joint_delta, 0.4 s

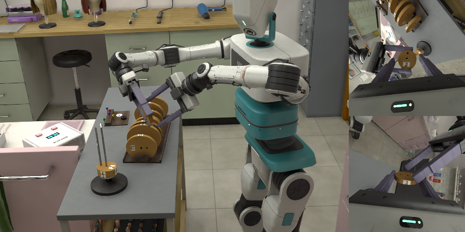R joints 85 12 -68 57 124 -81 -137, 518 90 268, -27 77 -58, 11 62 78, 79. L joints 137 50 -124 130 -109 38 -51, 497 91 287, 64 -44 -62, -29 62 -73, 86. Torso joints 403. Base. Camera 725 1531 994, -18 -88 -45, -97 23 -6

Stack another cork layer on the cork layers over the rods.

R499500500501500501500487 L469475500483450490535500 B500500500
